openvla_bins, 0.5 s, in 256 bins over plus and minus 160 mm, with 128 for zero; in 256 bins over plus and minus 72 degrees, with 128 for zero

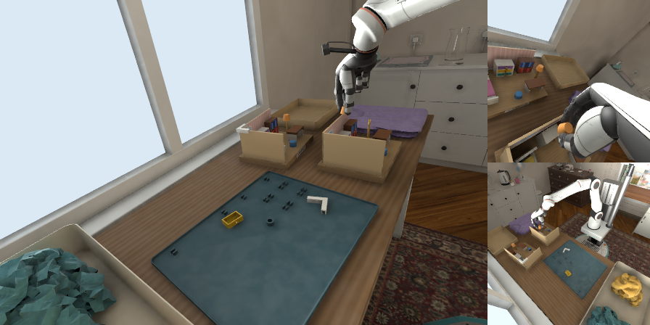R 348 -189 863, 14 88 46, 9 -47 88, 20, tips 21 46 177, 33 86 178, 9 87 178, -14 61 80, -31 59 72. Base. Camera 486, -14 -87 -47

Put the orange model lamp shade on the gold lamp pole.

202 122 181 128 131 130 9 128 128 128 128 128 128 128 128 128 128 128 128 128 128 128 128 128 128
